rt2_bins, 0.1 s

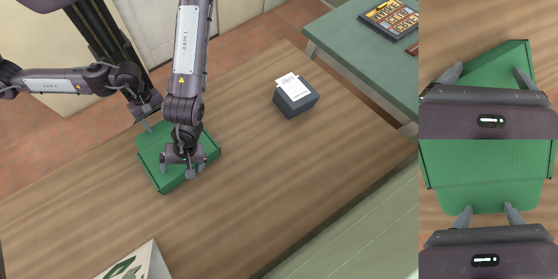R 342 -17 84, 24 0 -97, 0 -100 0, 70. L 535 -40 74, 0 -32 -95, -48 -83 28, 110. Base. Camera 783 -28 732, -38 17 -91, 58 81 -9

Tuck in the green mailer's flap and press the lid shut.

0 129 128 126 127 129 128 94 128 128 127 128 128 128 0 128 128 128
